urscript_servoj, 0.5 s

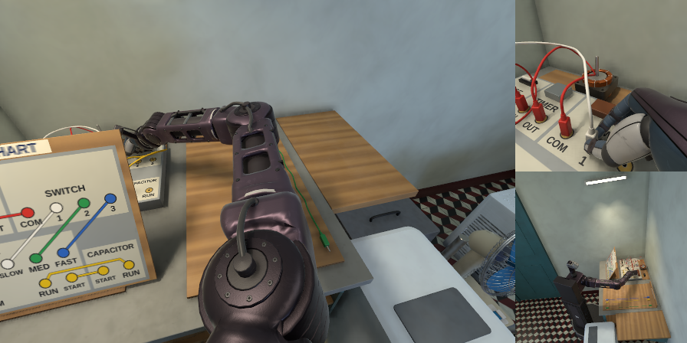R joints 71 82 -86 73 77 -23 71, 541 -542 56, 54 35 -76, 57 -82 2, 0, tips 16 31 104, 13 49 105, 5 38 53, -8 36 47, -18 35 43. Torso joints 577. Base. Head -80 42. Camera 61 -83 485, 13 -73 -67, -98 -17 0
servoj([1.2371, 1.4245, -1.4927, 1.2804, 1.3448, -0.3988, 1.2378])
rq_move(255)
set_thumb([0.016, 0.031, 0.104])
set_index([0.013, 0.049, 0.105])
set_middle([0.005, 0.038, 0.053])
set_ring([-0.008, 0.036, 0.047])
set_little([-0.018, 0.035, 0.043])
set_torso([0.577])
set_base([0.000, 0.000, 0.0000])
set_head([-1.3961, 0.7337])

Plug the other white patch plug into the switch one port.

servoj([1.2403, 1.4441, -1.4841, 1.3101, 1.3252, -0.4102, 1.2574])
rq_move(241)
set_thumb([0.017, 0.027, 0.105])
set_index([0.013, 0.054, 0.105])
set_base([0.000, 0.000, 0.0004])
